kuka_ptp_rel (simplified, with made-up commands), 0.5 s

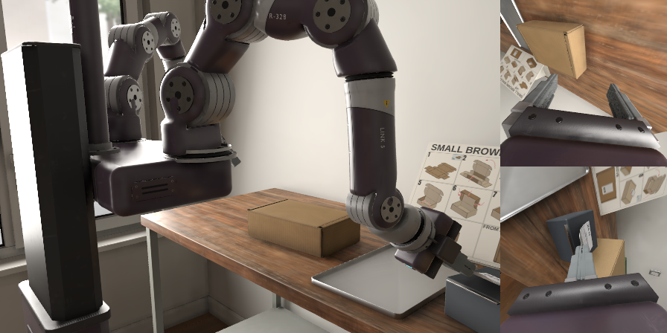R joints 67 35 52 89 -53 -53 93, 356 -521 122, 79 -23 -57, 55 -16 82, 0. L joints 32 31 26 105 -106 -41 76, 443 259 189, 38 -51 -77, 18 86 -48, 94. Torso joints 854. Base. Camera -329 -828 411, 61 78 -16, 78 -62 -3

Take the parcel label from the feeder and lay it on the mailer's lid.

R: PTP_REL {A1 -3.02, A2 -7.36, A3 3.13, A4 7.05, A5 2.84, A6 -8.93, A7 -2.87}
R: GRIP(0.0)
L: PTP_REL {A1 -0.15, A2 0.19, A3 -0.08, A4 -0.19, A5 -0.04, A6 0.05, A7 0.22}
